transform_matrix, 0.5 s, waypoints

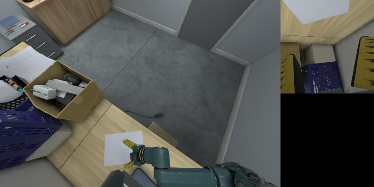R 233 103 197, 56 48 -68, -65 76 0, 92. Base. Camera 231 -47 814, 20 -30 -93, -83 -55 0
matrix: -0.516 -0.652 0.555 0.233 -0.446 0.758 0.476 0.103 -0.732 -0.002 -0.682 0.197; gripper: 0.092
base: 0.000 0.000 0.000

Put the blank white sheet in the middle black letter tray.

matrix: -0.537 -0.646 0.542 0.261 -0.453 0.763 0.461 0.127 -0.712 0.002 -0.702 0.066
